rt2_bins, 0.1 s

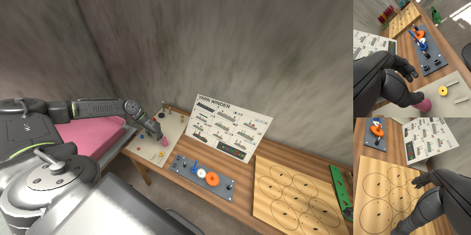R 399 -461 209, 0 0 -100, 58 82 0, 81, tips 13 -11 103, 20 89 104, 5 90 105, -9 34 55, -18 33 50. L 377 316 180, -1 0 -100, -24 97 0, 26, tips 12 -20 104, 20 -58 105, 6 -59 106, -9 -34 56, -18 -33 50. Base. Camera 121 39 700, 61 34 -72, 49 -87 0

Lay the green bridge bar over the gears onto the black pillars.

0 128 128 128 128 128 128 0 128 128 128 128 128 128 128 128 128 128 128 128 128 128 128 128 128 128 128 128 128 172 128 128 128 128 128 128 128 128 128 128 128 128 128 128 128 127 104 135
